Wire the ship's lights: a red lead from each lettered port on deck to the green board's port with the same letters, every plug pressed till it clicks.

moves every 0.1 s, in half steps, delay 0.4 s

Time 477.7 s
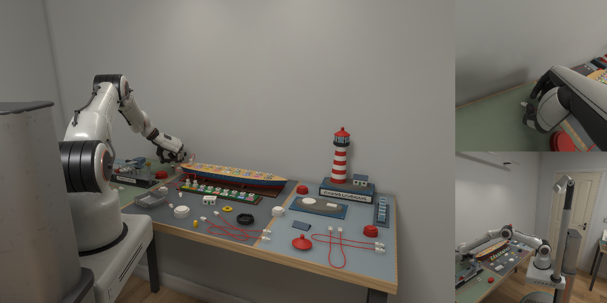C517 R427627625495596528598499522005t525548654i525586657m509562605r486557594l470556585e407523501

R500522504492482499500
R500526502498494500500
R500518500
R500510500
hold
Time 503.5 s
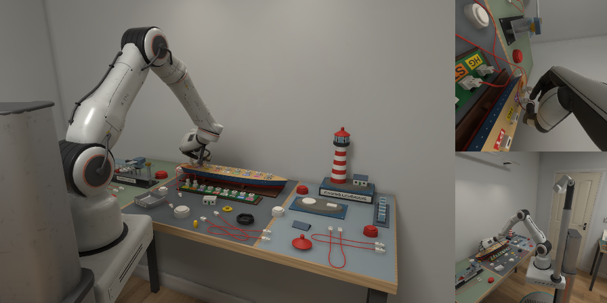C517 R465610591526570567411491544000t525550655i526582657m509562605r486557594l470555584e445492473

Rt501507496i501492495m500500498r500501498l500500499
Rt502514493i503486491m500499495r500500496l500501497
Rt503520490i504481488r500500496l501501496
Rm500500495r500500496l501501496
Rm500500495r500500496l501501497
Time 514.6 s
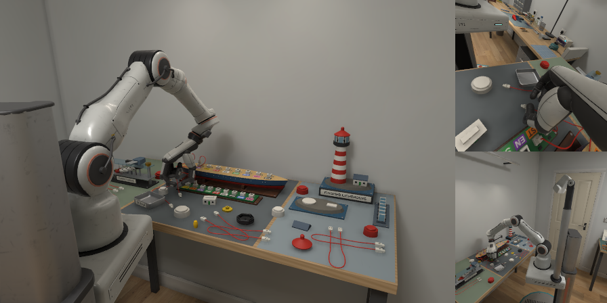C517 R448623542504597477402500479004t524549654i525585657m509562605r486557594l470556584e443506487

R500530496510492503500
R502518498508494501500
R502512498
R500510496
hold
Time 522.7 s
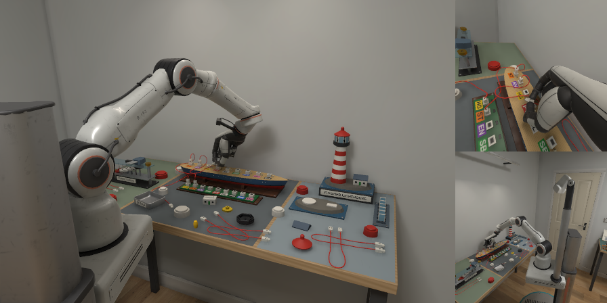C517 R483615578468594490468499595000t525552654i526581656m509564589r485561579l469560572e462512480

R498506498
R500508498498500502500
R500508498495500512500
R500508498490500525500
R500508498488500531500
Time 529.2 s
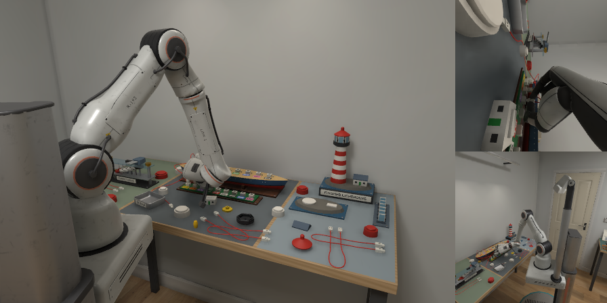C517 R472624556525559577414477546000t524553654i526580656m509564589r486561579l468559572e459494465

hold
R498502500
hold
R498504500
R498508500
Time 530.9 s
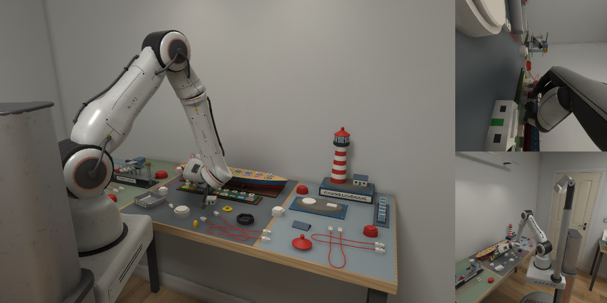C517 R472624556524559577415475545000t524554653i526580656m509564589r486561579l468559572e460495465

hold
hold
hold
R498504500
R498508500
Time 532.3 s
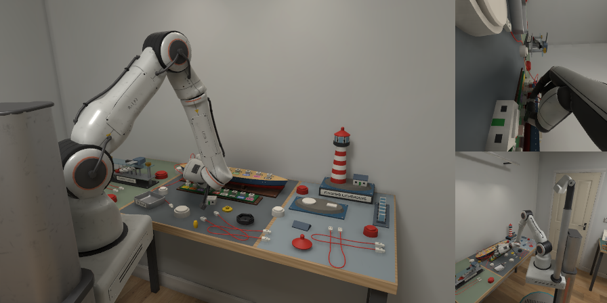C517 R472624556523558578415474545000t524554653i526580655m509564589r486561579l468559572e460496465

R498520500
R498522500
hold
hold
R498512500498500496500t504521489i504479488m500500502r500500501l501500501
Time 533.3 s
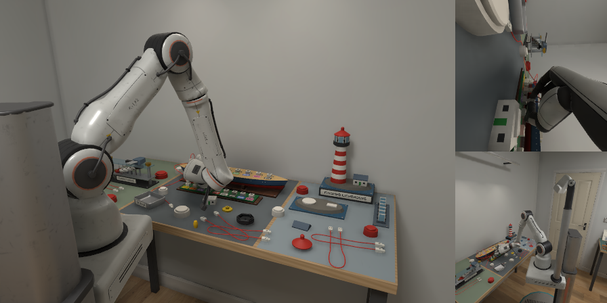C517 R472624556522558578415473545000t524554653i526580656m509564590r486561580l469559572e461496466

R494492500489498493500t500497501i499505502m500500502r500500503
R492482501481496489500i499505502m500500501r500500503l500500502
R490476501477494488500t500500501l501500502
R494474500477494488500t500501500r500499502l501500502
R498482498485498491500i500498500r500499502
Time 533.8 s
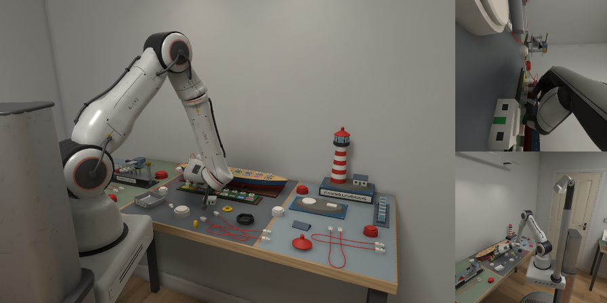C517 R472624556523559577414475545005t524547654i525585656m509561605r486559589l469556581e461496465

Ri500497499l500499501
Rt500501500r500499501
hold
Rl501500500
R500500500i500499500
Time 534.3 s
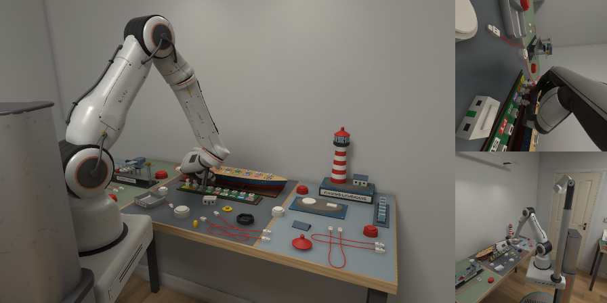C517 R471620555526569568411490544008t524546655i525588657m509562605r486558593l470556584e451487460

hold
R500502498
hold
hold
hold
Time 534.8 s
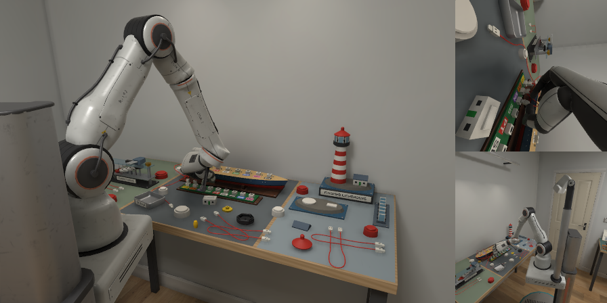C517 R471620556526569568411490544006t525547655i525587657m509561605r486557594l470555584e451487460

R504500500501502512500
R508500499500506522500
R512500499500508526500
R510500499500506524500
R506502498501504514500
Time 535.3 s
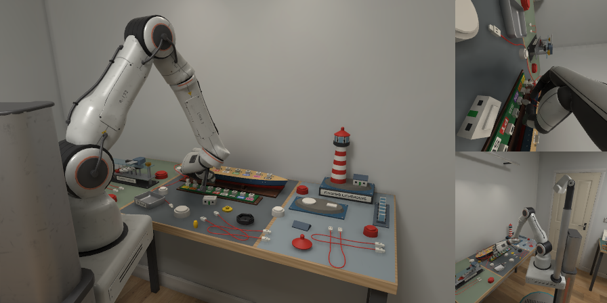C517 R471621555525569568411489544006t524547655i525587657m509561605r486557594l470555584e451487461

R498506498500502506500
R496508498
R498506500
R498504498
R496504498
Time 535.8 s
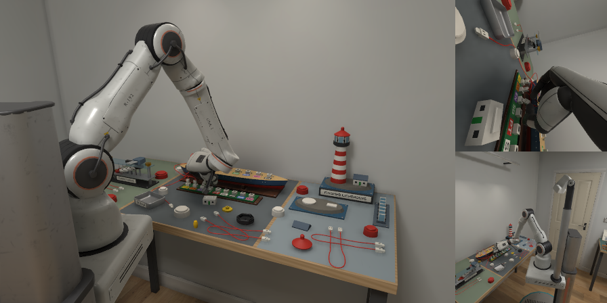C517 R473622555515573566417473549006t524547655i525587657m509561605r486557594l470555584e457491462

hold
hold
hold
R498500500i500499499
R496500500t501507497i501493497m500500498r500500498l500500499
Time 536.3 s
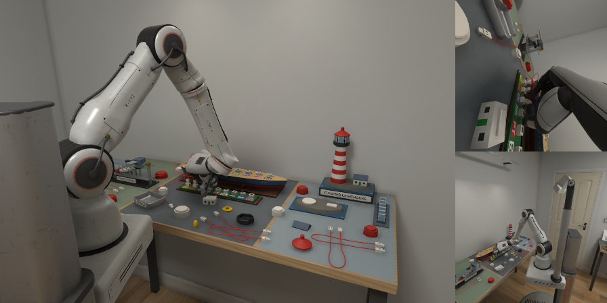C517 R472623555515573566417473549007t524547655i525587657m509561605r486557594l470555584e457492463

Rt502515493i503485492m500500496r500500496l500500496
R496500500t504523488i505479488m500500495r500500496l501501496
R496498502t503519491i504482490m500500495r500500496l501501496
Rt502515494i498486493m500500495r500500496l501501496
Rt503514494i495487494m500500496r500501496
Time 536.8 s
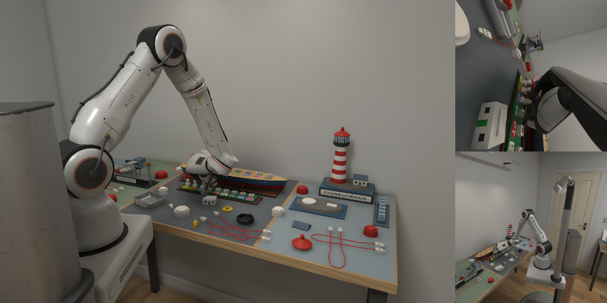C517 R472624555515573566417473549001t524550653i526583655m509561604r486557593l470555584e457492463

Rt503512495i502488495m500500496r500501496l500501497
Rt502508497i500491497m500500496r500501496l500501497
Rt502505498i500494498m500500496r500501496l500501497
Rm500501497r499501497l500501497
Rt503514493i503486492m500502499r499502499l500501499
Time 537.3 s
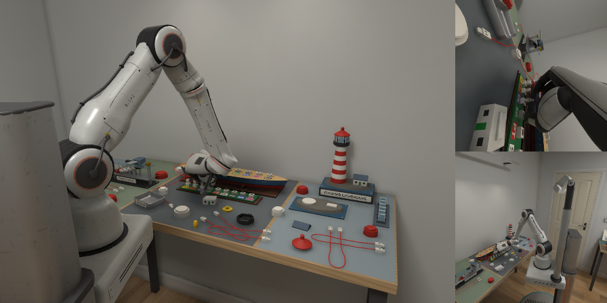C517 R471624556515573566417473549000t524554653i527581655m509561596r486557586l470557577e457492463

Rt504522488i505479487r499502499
Rm500501499r500502499
Rt504524488i505477487l500500499
Rr500501498
Rm500501499
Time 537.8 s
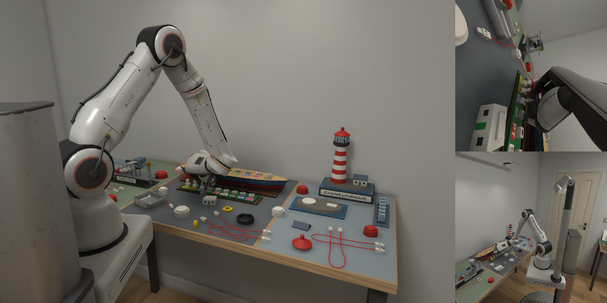C517 R472624556515573566417473549000t524553653i526580655m509563591r486559581l469559573e457492463

Rt505524487i505477486
R498494498
R498492498502498498500
R498492496505496492500
R498492496507494483500
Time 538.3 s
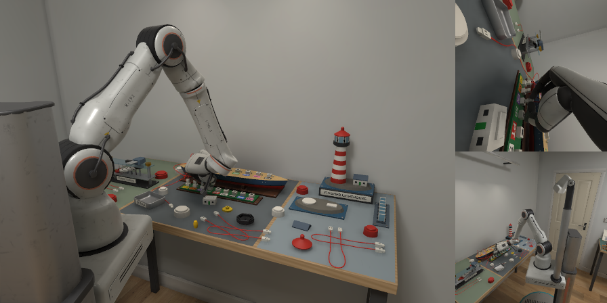C517 R472624556515573566417473549000t523554654i526580656m509564589r486561579l469559572e457492463

R498494496507494481500
R500496498507494485500
hold
hold
hold
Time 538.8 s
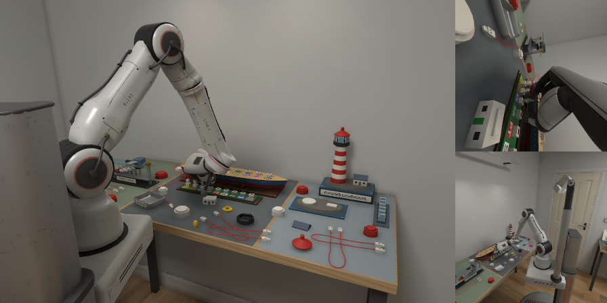C517 R471622556519569570414478545000t523554654i526580656m509564589r486561579l469559572e456491462

R498502498
R498504498500502498500
R500504498502502498500
R500502498
R500504498
R498504500
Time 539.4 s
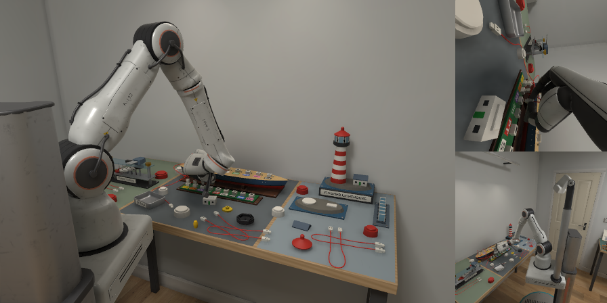C517 R472622556521567571412481543000t523554654i526580656m509564589r486561579l469559572e456491462

R498502498
R500502496
R500504498
R498504500
hold
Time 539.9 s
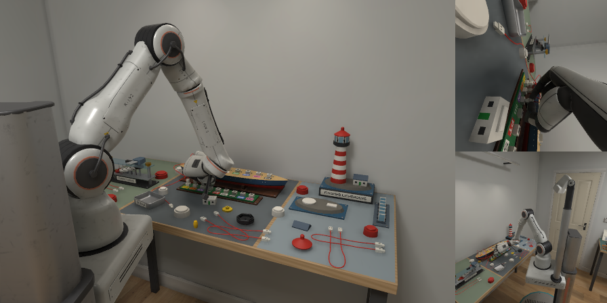C517 R472623556522566572412481544000t523554654i526580656m509564589r486561579l469559572e456491463

hold
hold
R500506498
R500508498
R498510498
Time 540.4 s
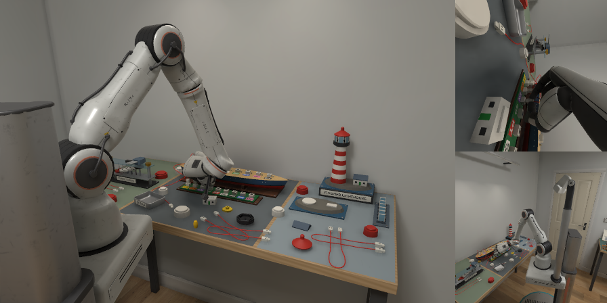C517 R471624556522566572412481544000t523554653i526580656m509564589r486561579l469559572e456492463

R498512498
R498512498500500500500
R498514500
hold
hold
R498508500t505522489i504479488m500499501r500500501l500500501
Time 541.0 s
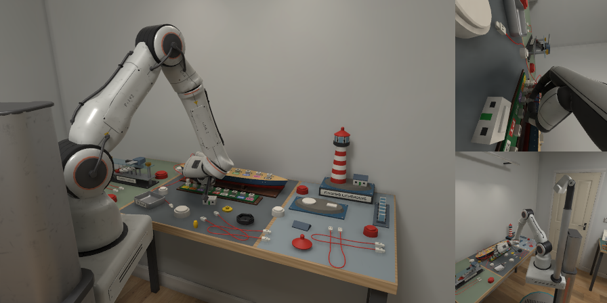C517 R471624556522566572412481544000t522554653i526580656m509564589r486561579l469559572e457492463

R498502498t504511495i502489494m500498506r500500504l502498503
R498502498t503498500i500501499m500497511r500497512l501497508
Rt502493501i499506501m500500509r500499508l501498506
Rt502493501i499506501m500500505r500499504
R498500500t501494501i499506501m500500503r500500503l501500502
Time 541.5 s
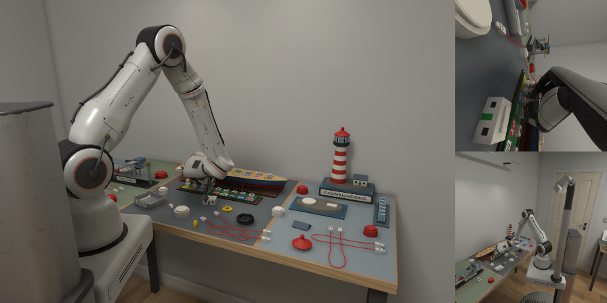C517 R471624556521566572412480544000t522554653i526580656m509564589r486561580l468559573e457492464

R496492498498500494500t500498500i499505501m500500503l500500502
R494484498495500490500t499500500m500500503r500500503l500500502
R494480498493500490500i499502501m500500503r500499502l500500503
R496480498493500490500t500501500i500499500m500500503
R498488498496500494500i500498500r500499501l501500502
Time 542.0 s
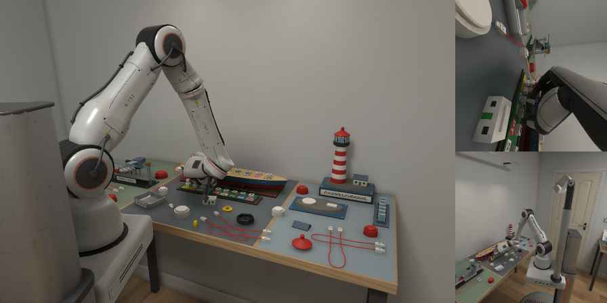C517 R472624556522566572412481544006t525547654i525585656m509562601r486558590l469556580e457492463

hold
Ri500498500
hold
hold
hold
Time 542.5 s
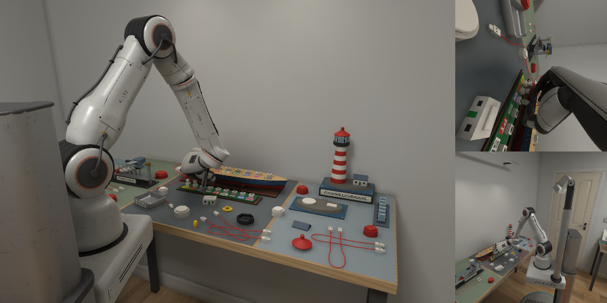C517 R471620555527568569411490544007t524547654i525588657m509562605r486557594l469556584e451487460

hold
hold
hold
hold
hold
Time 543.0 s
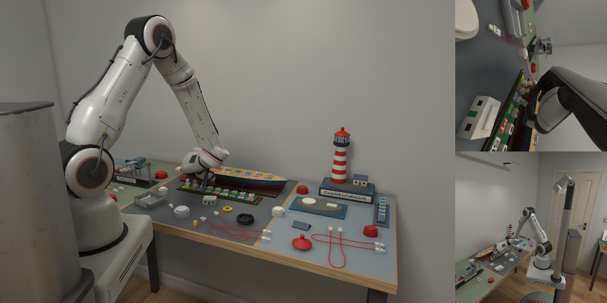C517 R471620555526568568411490544006t524547654i525587657m509562605r486557594l470556584e451487460

hold
hold
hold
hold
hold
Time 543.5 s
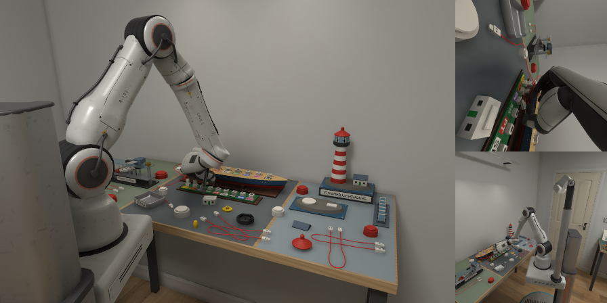C517 R471620555526568568411490544006t524547654i525587657m509562605r486557594l470556584e451487460

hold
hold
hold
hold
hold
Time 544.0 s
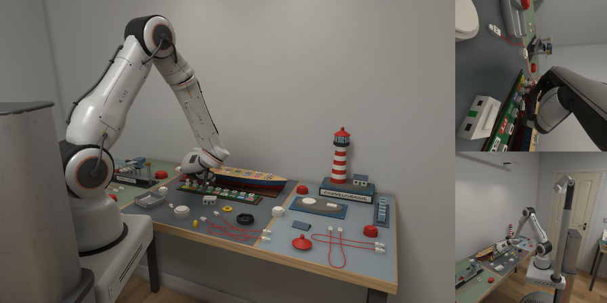C517 R471620555526568568411490544006t524547654i525587657m509562605r486557594l470556584e451487460

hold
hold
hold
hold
R500490500t500499500
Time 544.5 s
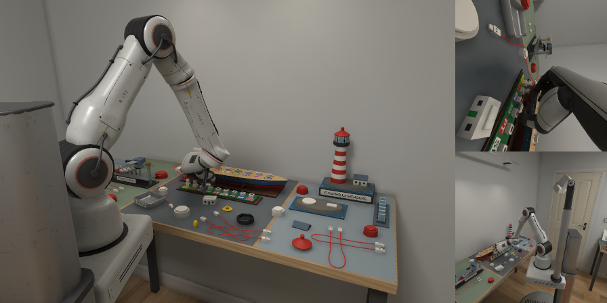C517 R471620555526568568411490544006t524547654i525587657m509562605r486557594l470556584e451487460

R504484502496500500500t500503499i501495498m500500499r500500499l500500499
R515488507488500501500t500501500i500498499m499500500r499500500l500499500
R527498512482500501500t501504499i501496498m500500499r500500499l500500499
R533500513480500502500t501509496i502492496m500500496r500500496l501501497
R535500513478500502500t500500501i500501501m500500501r500500501l501500501
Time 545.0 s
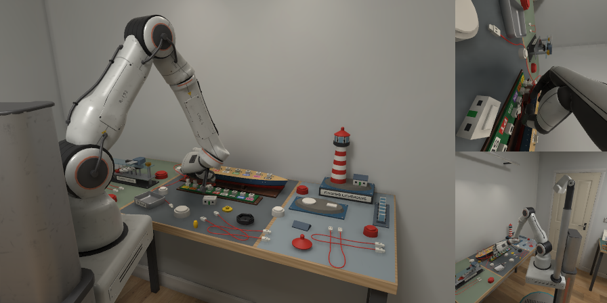C517 R471620555526568568411490544006t524547654i525587657m509562605r486557594l470556584e451487460

R533500513478500502500r500500502
R531504512480500502500
R523514508486500501500
R512526505492500501500
R504530502
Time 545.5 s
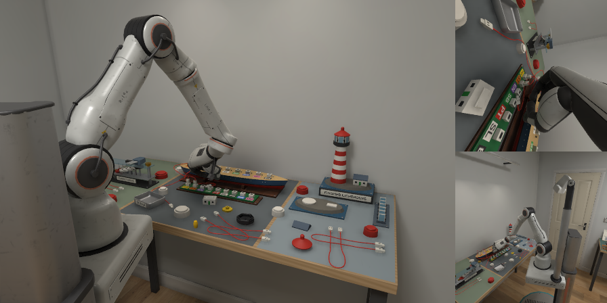C517 R478620558525578557411495545000t525554652i527580654m509561603r486557591l470556583e451487461

R500528498
R500514498
hold
R498496498500500498500
R498498498
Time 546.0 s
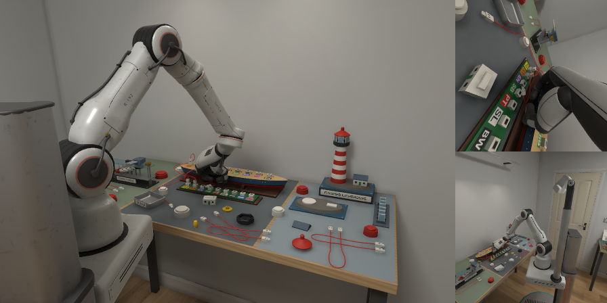C517 R483625560523585547411499545003t525549655i526584657m509561606r486557594l470555585e455492465

hold
hold
R500504498
R500510498
R500512498
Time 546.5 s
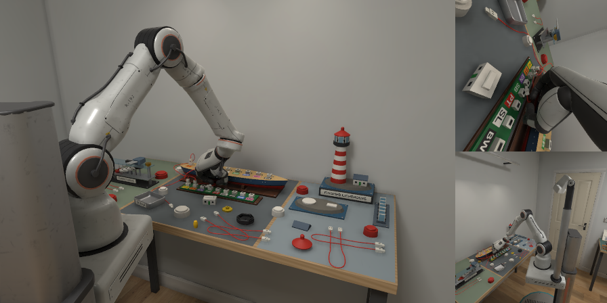C517 R483628560524585547411500545003t525549655i526585657m509561606r486557594l470555585e455493466

R498510498
R498506498
R498504498
R500500498
hold
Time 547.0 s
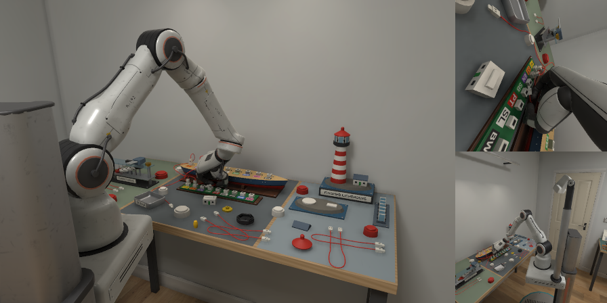C517 R484630560524585547411500545003t525549655i526585657m509561606r486557594l470555585e456494467

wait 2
Rt500506500i500495500
hold
Rt500506500i501495500
Rt500504500i501495500
Rt500503500i501495500
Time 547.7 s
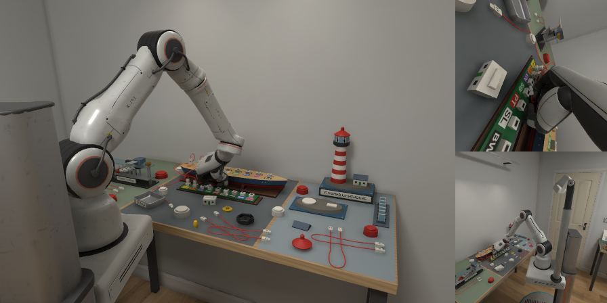C517 R484631560524585547411500545003t525549655i526584657m509561606r486557594l470555585e456495468

Rt500504500i500495500
Rt500505499i500495499
Rt500505499i501494498
Rt500505497i501495497m500501499r500500499l500500499
Rt502515491i503485491m500500496r500501496l500501497
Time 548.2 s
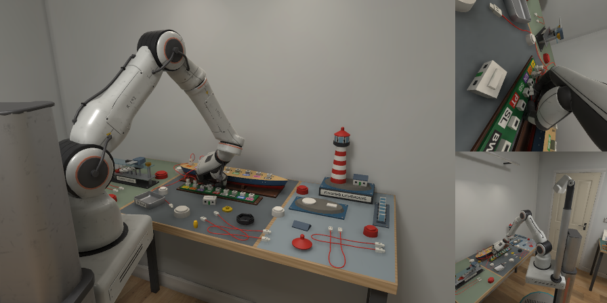C517 R484631560524585547411500545000t525556655i527577657m509561606r486557594l470555585e456495468

Rt503524485i504477485m500499495r500500496l501500496
Rt504526484i506476483m500500495r500500496l501501496
R498494498t504525484m500500495r500500496l501501496
R498490498m500500496r500500496l501501496
R500484498m500500496r500501496l500501497
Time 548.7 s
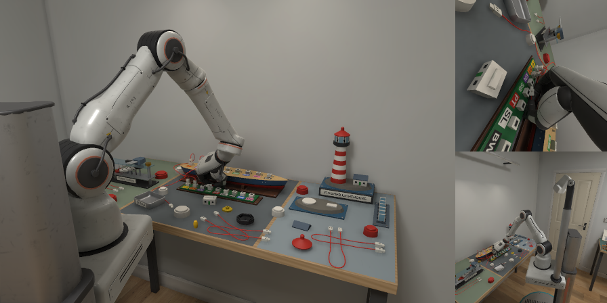C517 R484631560524585547411500545000t525559654i527574656m509562603r486557591l470556583e456495468

R500478498m500500496r499501496l500501497
R500472498m500500496r499501496l500501497
R498468498m500500496r500501496l500501497
R498468498m500501497r500501497l500501497
R498470498m500501497r500502498
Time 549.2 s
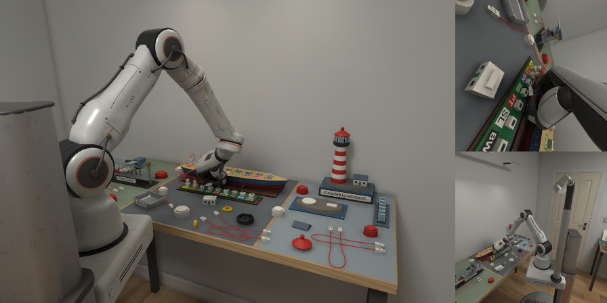C517 R484629560524585547411500545000t525560654i527574656m509562595r486558585l470557577e456494467

R500480498m500502498
R500490498r499502499
R500496498r499502499
hold
hold
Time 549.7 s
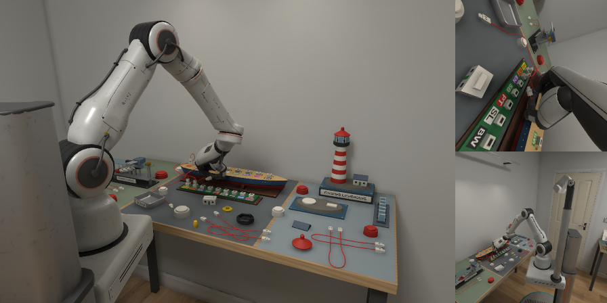C517 R484621560524585547411500545000t525560654i527574656m509563590r486559580l469559572e453490464

R491488489
R482476477504498500500
R473470466510494495500
R469474456515490491500
R462484449521486488500
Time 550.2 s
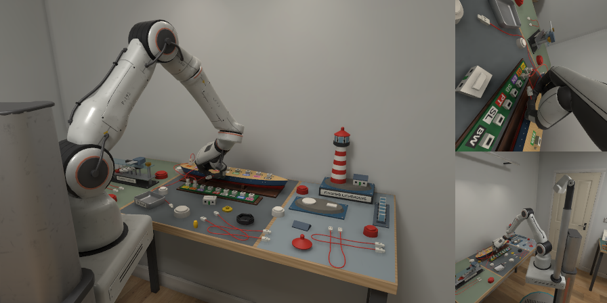C517 R483620560524585547411500545000t525560654i527574656m509564589r486561579l469559572e452489463

R453498443523484486500
R450514444519486488500
R452526450513490493500
R459538463504492500500
R464542475494494504500
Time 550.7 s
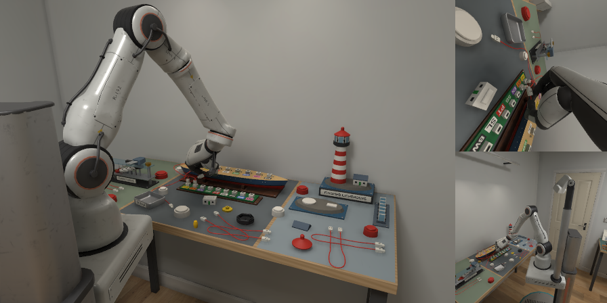C517 R475614549526575561407502537000t525560654i527574656m509564589r486561579l469559572e447482455

R473540486490496507500
R479536492492498507500
R485530493494498504500
R490522495496498504500
R494516496
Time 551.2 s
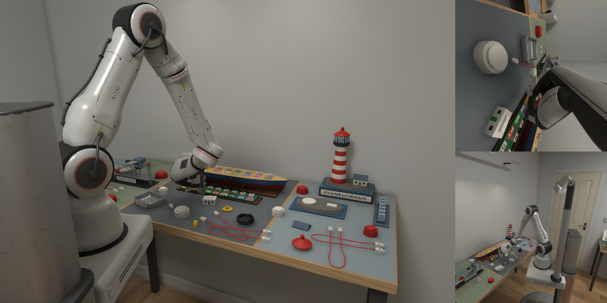C517 R463622539523571567405502530000t525560654i527574656m509564589r486561579l469559572e447481453

R498516498
R498514498
R500510498
R500504498
R500504498
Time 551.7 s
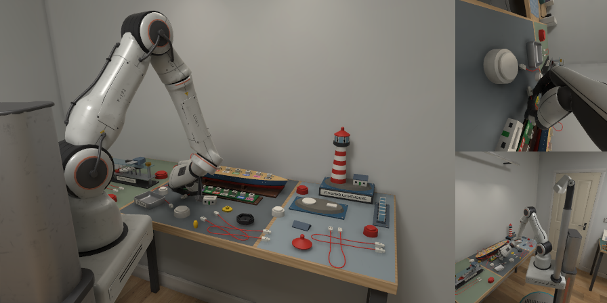C517 R460630538519574565404500529000t525560654i527574656m509564589r486561579l469559572e450485458

hold
hold
Rt503522487i504479487m500500501r500500501l500500501
Rt502509494i502492494m500500503r500497504l501498505
Rt500494499i499506499m500498509r500499507l502497510
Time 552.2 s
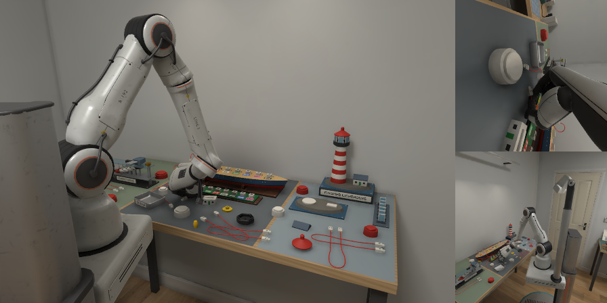C517 R460631538519574565404500529000t525560654i527574656m509564589r486561579l469559572e452486459

Rt499488501i498511501m499498514r500498508l501498506
Rt500487502i498513502l500499503
Rt500490502i498511503m500500507r500500503l500500502
Rt500493501i498508502r500500503
Ri499505502m500500501r500500503l501500502
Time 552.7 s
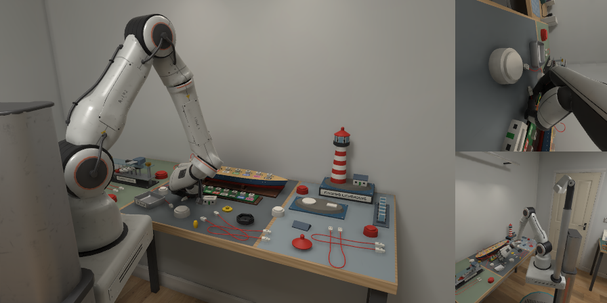C517 R460632538519574564404500529000t525557653i527576654m509562596r486559586l470556579e452486459

Rr500500503l501500502
Rt501506500i500499500m500500499r500499502
Rt502513497i501493497m500500496r500499498l501500498
Rt503519493i503486493m500499495r500500496l501500496
Rt503520491i504482491m500500495r500500496
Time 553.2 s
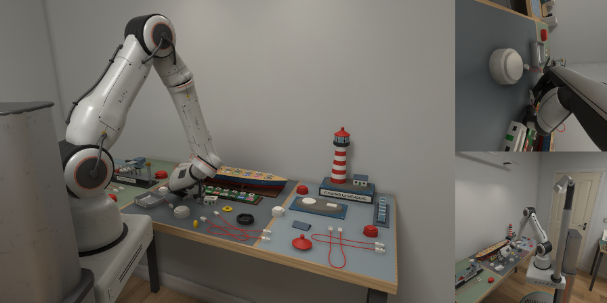C517 R460632538519574565404500529010t524544654i525588656m509562605r486558592l470556583e452486459

Rt501511495i502490496m500500495r500500496l501501496
Rt498487505i497510506m500500503r500500503l500500503
Rt498484505i497512507m500500507r500500506l500499502
Ri497511506l500499502
Rt500492503i498507504l500500503
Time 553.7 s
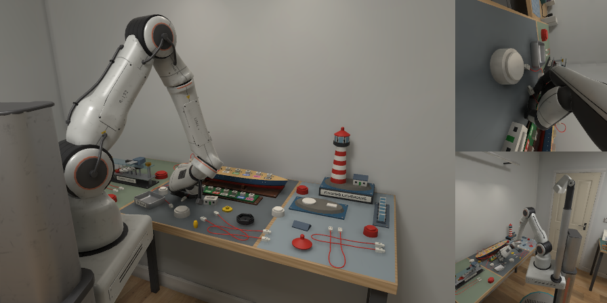C517 R460632538519574564404500529000t526560650i528576650m509561599r486557589l470556580e452487460

hold
hold
Rt501499501
Rt501500501i499503502
R498492500500500498500t501505498i500498499r500500499
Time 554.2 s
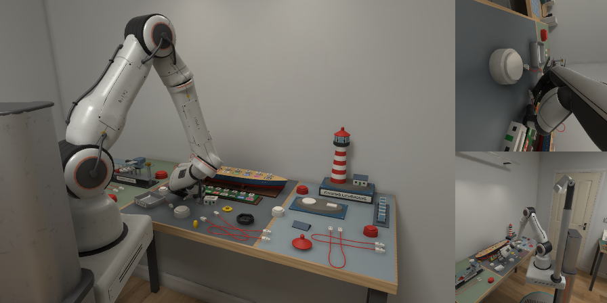C517 R460631538519574565404500529007t523545655i525586657m509561605r486557594l470556583e452486459

R498474500504500496500t502510496i502492496m500500496r500500496l501500497
R498450498502504500500t502515494i503487493m500499495l501501496
R500434494497510508500t501512495i502489495m500500495r500500496
R502440496489514519500t499494503i498506504m500500503r500500503l500500502
R502456498480518532500t499489505i498510506m500500503r500500503l500499503
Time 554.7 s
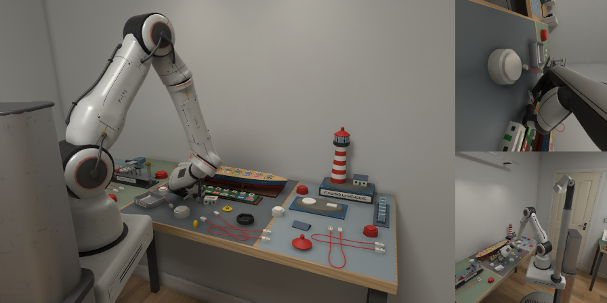C517 R460630538520574565404501529005t524548654i525586657m509561605r486557594l470556585e451486459

R504472500473522536500t499490504i498509504m500500503r500500503
R504484500478516526500t500497501i500503501m499501502l500499501
R500494500491508511500i500500499
R498500498498502502500
Ri500499500m500500501
